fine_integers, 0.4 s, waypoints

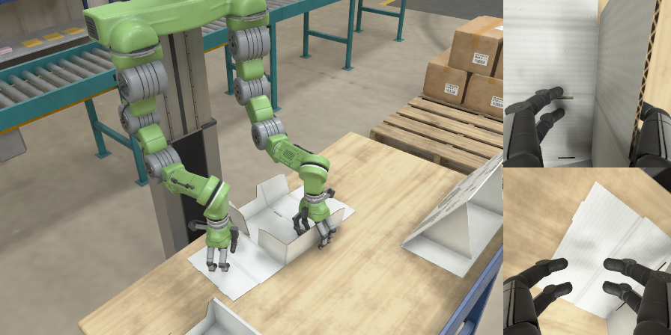R 405 -211 864, -1 4 -100, -58 81 4, 47, tips 18 -33 135, 18 29 131, -18 29 131, -18 -29 131. L 500 69 838, 3 0 -100, 100 1 3, 70, tips 18 43 145, 18 -43 145, -18 -43 145, -18 43 145. Base. Camera 1193 -727 1839, -64 52 -57, 66 75 -5
40536,-21102,86404,-9527,29886,607,4675,1844,-3336,13474,1842,2939,13062,-1842,2937,13054,-1842,-2924,13058,50040,6866,83765,21951,22153,348,7017,1843,4312,14523,1842,-4305,14524,-1842,-4292,14522,-1842,4290,14527,0,0,0

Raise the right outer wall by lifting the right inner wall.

40801,-23893,86417,-2661,31256,915,4536,1843,-3115,13074,1842,3026,13053,-1842,3024,13046,-1842,-3011,13049,49670,6992,82430,21854,22057,588,7168,1843,4337,14536,1842,-4470,14645,-1842,-4754,14703,-1842,4390,14527,-16,11,0
